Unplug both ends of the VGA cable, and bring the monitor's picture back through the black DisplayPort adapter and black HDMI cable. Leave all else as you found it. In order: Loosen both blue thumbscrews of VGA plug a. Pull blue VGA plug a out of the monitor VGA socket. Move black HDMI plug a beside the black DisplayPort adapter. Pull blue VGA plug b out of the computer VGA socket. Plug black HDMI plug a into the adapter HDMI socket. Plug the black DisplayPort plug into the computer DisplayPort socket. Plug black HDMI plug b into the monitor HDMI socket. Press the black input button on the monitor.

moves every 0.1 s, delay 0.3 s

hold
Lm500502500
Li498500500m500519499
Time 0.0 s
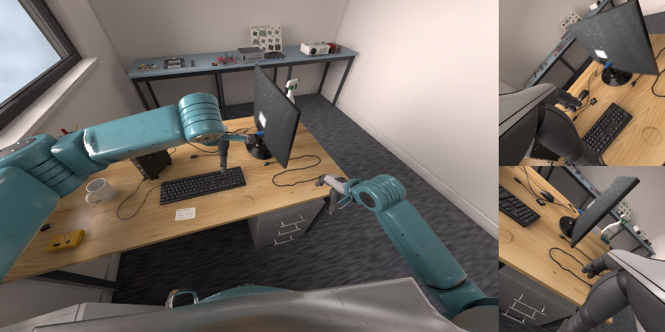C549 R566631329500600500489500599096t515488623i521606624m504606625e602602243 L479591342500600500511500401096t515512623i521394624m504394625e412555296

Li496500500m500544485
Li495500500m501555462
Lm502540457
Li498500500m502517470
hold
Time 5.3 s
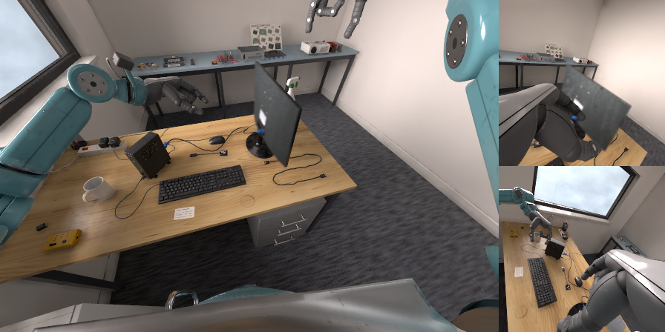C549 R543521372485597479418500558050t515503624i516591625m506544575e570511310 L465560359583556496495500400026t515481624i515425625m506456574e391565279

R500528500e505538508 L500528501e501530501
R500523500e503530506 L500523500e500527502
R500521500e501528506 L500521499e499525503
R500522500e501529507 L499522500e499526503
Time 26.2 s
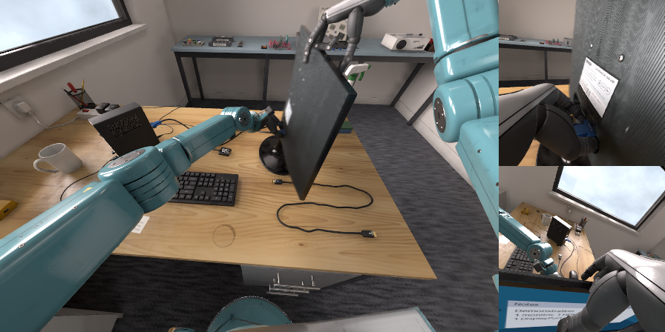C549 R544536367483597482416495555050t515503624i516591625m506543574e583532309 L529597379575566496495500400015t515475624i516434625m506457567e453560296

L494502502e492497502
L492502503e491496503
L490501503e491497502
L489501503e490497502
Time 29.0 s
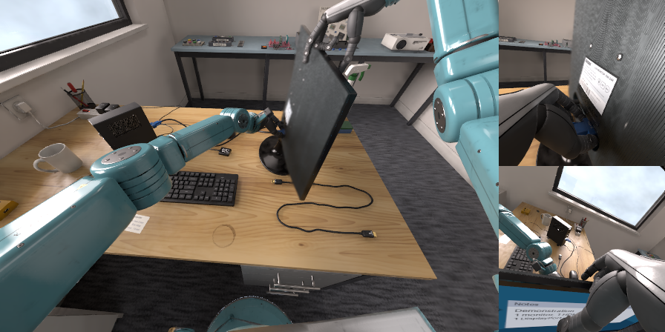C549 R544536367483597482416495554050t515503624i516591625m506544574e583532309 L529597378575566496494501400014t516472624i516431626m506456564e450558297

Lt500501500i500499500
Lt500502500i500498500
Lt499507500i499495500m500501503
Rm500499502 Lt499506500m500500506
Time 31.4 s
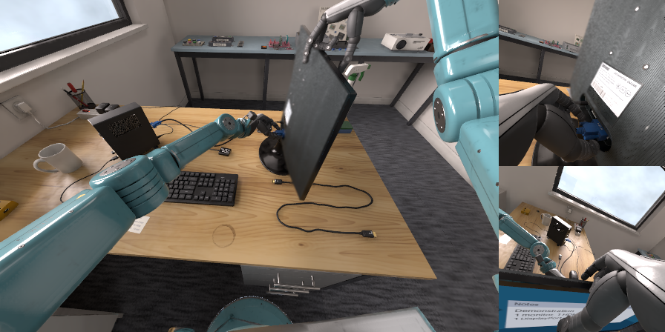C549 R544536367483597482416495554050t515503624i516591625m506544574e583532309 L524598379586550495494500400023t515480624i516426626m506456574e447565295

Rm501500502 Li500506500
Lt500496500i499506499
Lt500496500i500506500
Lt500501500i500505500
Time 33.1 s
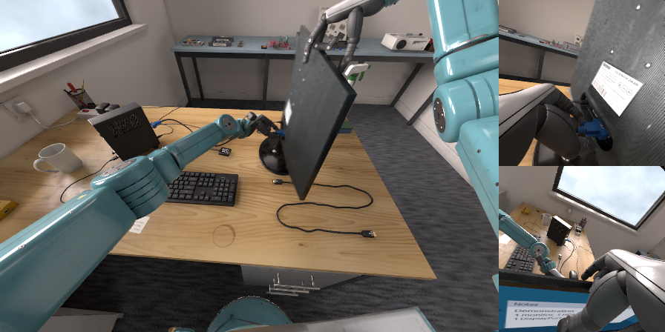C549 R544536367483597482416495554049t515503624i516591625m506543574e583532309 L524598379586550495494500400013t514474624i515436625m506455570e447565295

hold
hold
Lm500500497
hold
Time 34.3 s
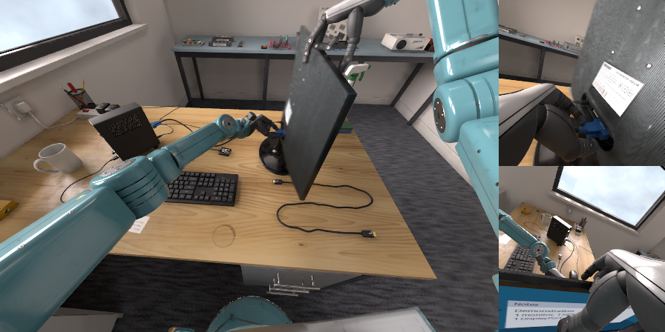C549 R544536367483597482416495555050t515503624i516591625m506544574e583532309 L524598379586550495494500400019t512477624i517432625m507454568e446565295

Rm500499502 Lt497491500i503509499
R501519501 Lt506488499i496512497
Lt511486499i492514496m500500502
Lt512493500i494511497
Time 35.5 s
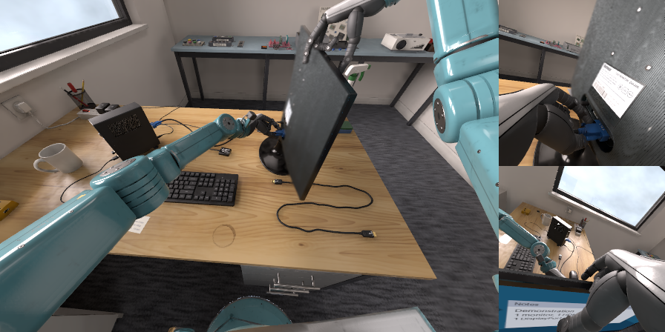C549 R544536367483597483416495554050t515503624i516591625m507543574e584532309 L524597379586550495494500400001t502465622i523442624m507455572e447565295

Lt514508503i495496501
Lt511511502i497495500
Lt507513502i499494500
Lt504509501i504496499
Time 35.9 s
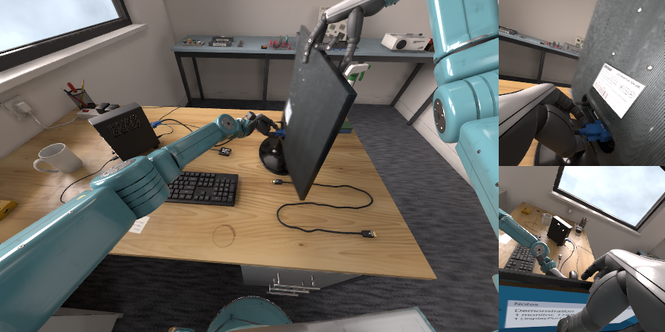C549 R544536367484597483416495554049t515503624i516591625m507543574e584532309 L524599379586550495494500400004t507465622i516438625m507455572e447565295

Rm499500501 Lt494501501i510500500
Lt487495500i514505500
Lt486492500i512507500
Lt493491500i506508500
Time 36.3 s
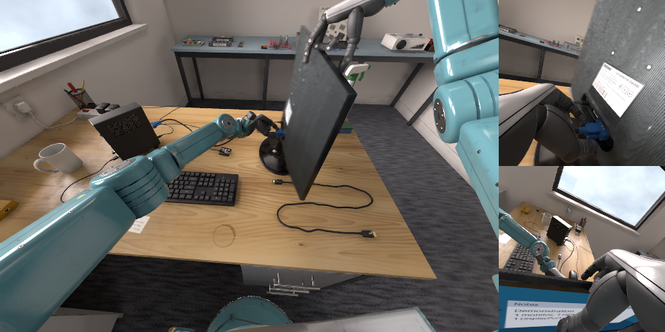C549 R544536367484597483416495555049t515503624i516591625m506543574e584532309 L524598379586550495494500400019t510477624i520433625m507454572e447565295

Lt503489499i498510498
Lt510487499i493513497
Rm501500502 Lt511488498i492513495
Lt510495500i494510497
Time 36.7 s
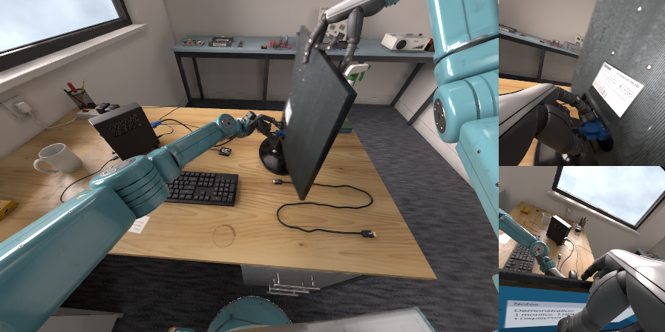C549 R544536367484597483416495555049t515503624i516591625m506543574e584532309 L524598379586550495494499400004t499467624i531442625m507454572e447565295

Lt511495499i495509496
Lt511495499i494509496
Lt512495498
Lt513495498i494509496
Lt514494498i494509496
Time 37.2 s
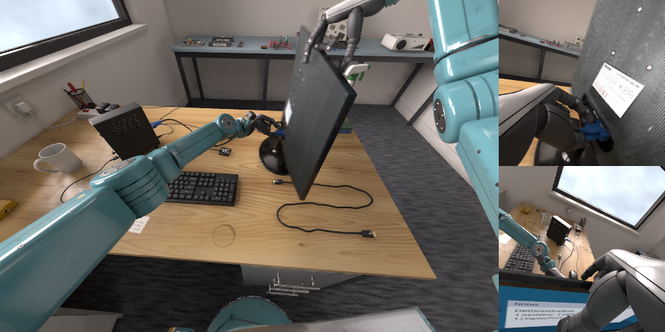C549 R544536367484597483416495554050t515503624i516591625m506543574e584532309 L524598379586550495494500400001t503464623i527442625m507455572e447565295

Rm500500501 Lt515494498i494509496
hold
Lt518493499
Lt515498501i498506498
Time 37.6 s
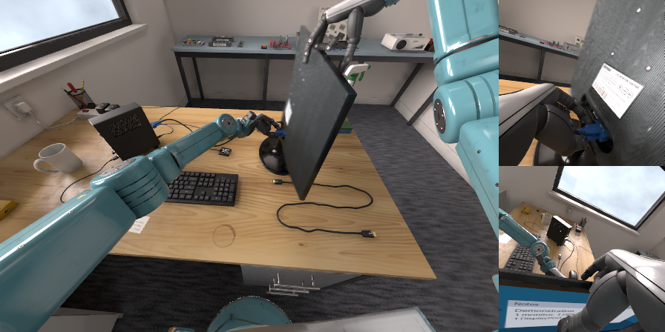C549 R544536367484597483416495554050t515503624i516591625m506543574e584532309 L524597379587550495494501400002t501465622i521442625m507455572e447565295

Lt511508502i498498500
Rm500500502 Lt508513502i499494500
hold
hold
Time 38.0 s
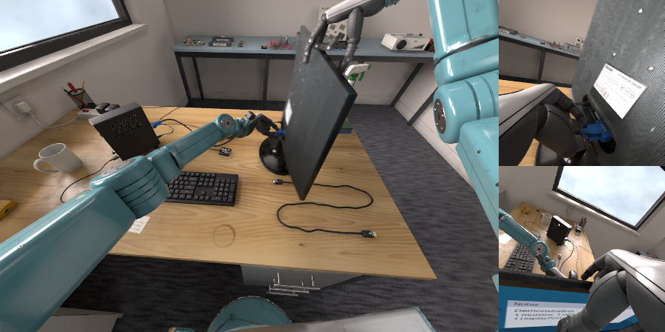C549 R544536367483597483416495554050t515503624i516591625m506543574e584532309 L523598379586550495495500400004t507465622i516438625m507455572e447565295

Li499498500
hold
Li501500500
Lt500499500i500499500m500501501
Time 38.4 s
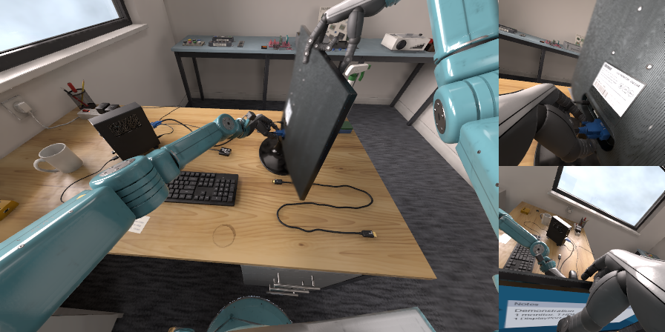C549 R544536367483597483416495555050t515503624i516591625m506544574e584532309 L524598379586550495494500400019t514477624i516432625m507454572e447565295

Rm500499502 Lt501499501i500498500
Lm499501501
Lt501504500i500494500m499501502
Lt500505500
L501501502t500504500m500501502
Lt500501500i499499500m500501502
L502501501m500501502
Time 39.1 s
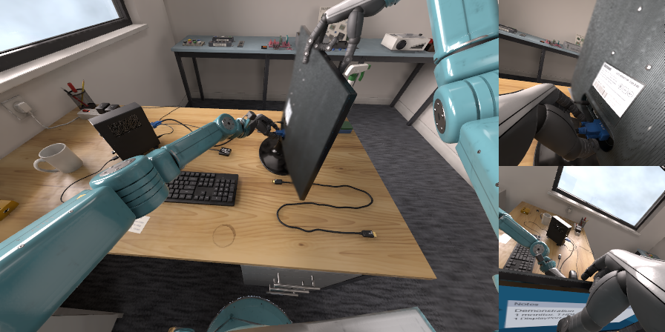C549 R544536367484597483416495555050t515503624i516591625m506543574e584532309 L524598379586550495494499400023t515479624i516427625m506456573e447565295

L503501501500500502500
L505501501500500504500m500500502
L507501501500500505500
L507502501500500506500m500500501
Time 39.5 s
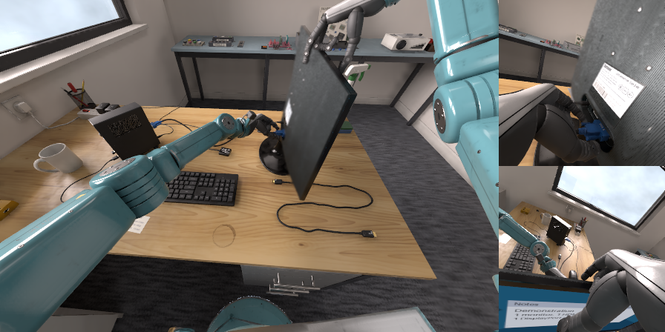C549 R544536367484597483416495555050t515503624i516591625m506543574e584532309 L524598379586551495494499400025t515481624i515425625m506457574e447564295

L506501501501500506500
L507501501501500506500
L507501501500500506500m500499500
L507501501500500507500m500499499
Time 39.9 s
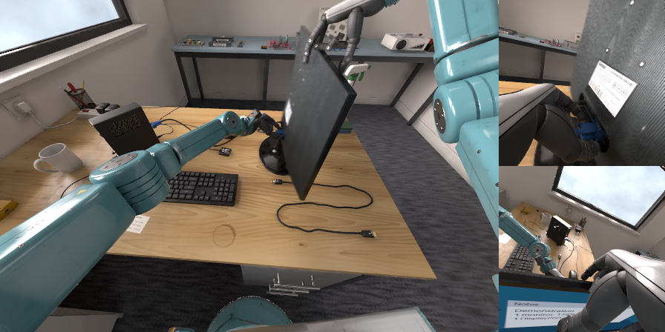C549 R544536367484597483416495555050t515503624i516591625m506543574e584532309 L526598379582557495494500400025t515481624i515425625m506457576e449561296

L507501501500500507500
L507501501500500505500
Lt500502500
Rm500500501 L502503501t500503501
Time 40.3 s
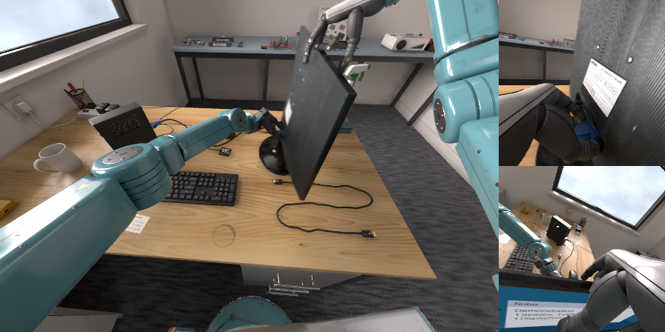C549 R544536367484597483416495555049t515503624i516591625m506543574e584532309 L528597379576565496494500400024t515480624i515425625m506457575e452557297

Lt500504501
hold
Lt500497500i500505500
Lt500496500
Lt500501500i500505500
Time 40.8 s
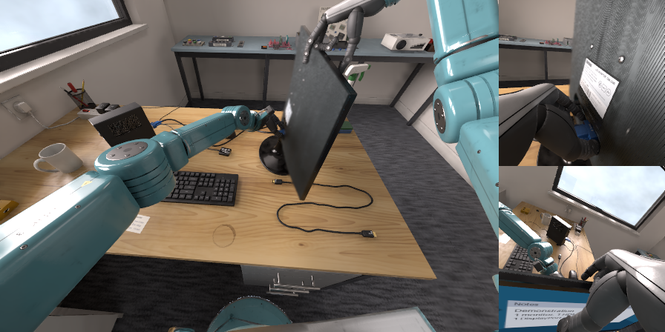C549 R544536367484597483416495555050t515503624i516591625m506543574e584532309 L529597379574567496494500400023t515479624i515425625m506456575e453556297

Li500505500
Li500505500
Li500505500
Lt500501500i500501500
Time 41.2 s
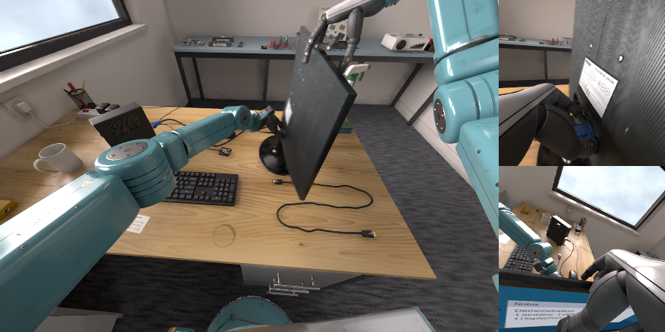C549 R544536367483597483416495555050t515503624i516591625m506544574e584532309 L529597379574567496494500400019t515478624i515431625m506456575e453556297

Rm500499502 Lt501484496i502516495m500500498
Lt503468489i505531486m500500497
Lt505457481i508541478m500500497
Lt504464486i506535483m500500497
Lt503466487i504533485m500500497
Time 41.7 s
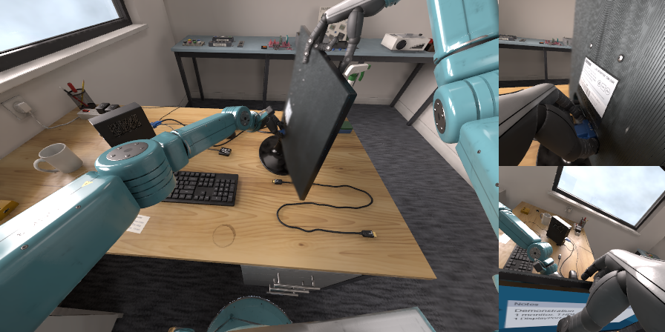C549 R544536367483597483416495555050t515503624i516591625m506543574e584532309 L529598379574567496494500400016t515476623i516434625m506456573e453556297

Lt503467488i505532486m500500497
Lt503474492i504526490m500500497
Lt502477493i503523491m500500497
Lt503470490i504529488m500500497
Lt502476493i503523491m500500497
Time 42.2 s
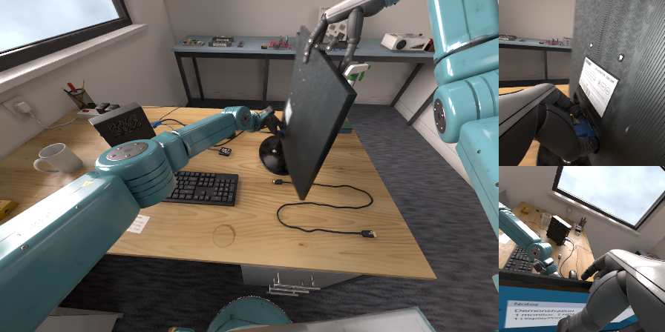C549 R544536367484597483416495555049t515503624i516591625m506543574e584532309 L529598379574567495494500400015t515476624i516434625m506456568e453556297

Lt502479494i502521492m500500497
Lt502474492i503525490
Lt502481495i503519494m500499498
hold
hold
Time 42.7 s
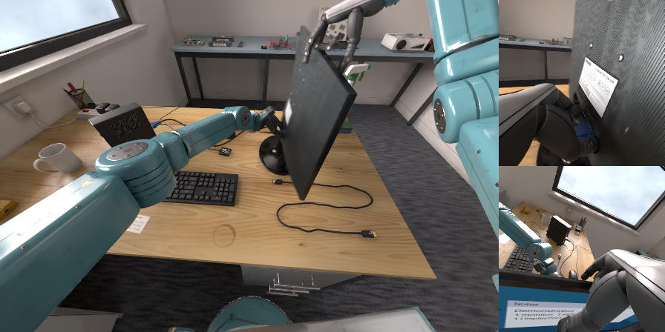C549 R544536367484597483416495555049t515503624i516591625m506543574e584532309 L530597379574567496494500400015t515476624i515434625m506456564e453556297

hold
Rm500500501
L501503502
hold
Lt503478494i504521493
Lt503474492i504525491
Lt504469490i505529488
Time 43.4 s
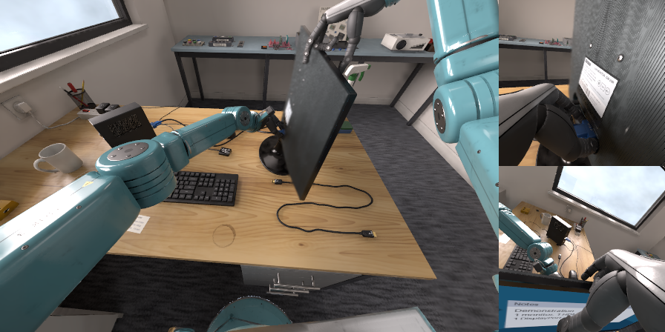C549 R544536367483597483416495555050t515503624i516591625m506544574e584532309 L530598379574567496494500400016t515476624i515434625m506455562e454556297

Lt505463485i507535483
L499503501t505459482i508538480
L497503502t505458481i508539479
L495503502500499500500
L493503502i508540478
L492503503
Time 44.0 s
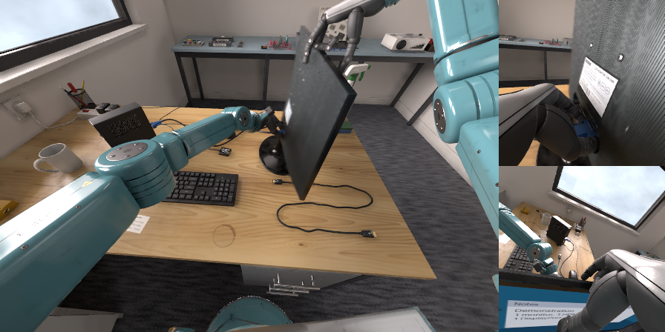C549 R544536367483597483416495555050t515503624i516591625m506544574e584532309 L529598379574567495494500400015t515475624i515434625m506455562e453557297

Rm501499502 L490502503
L488502503e489496503
L487502504
L485502505
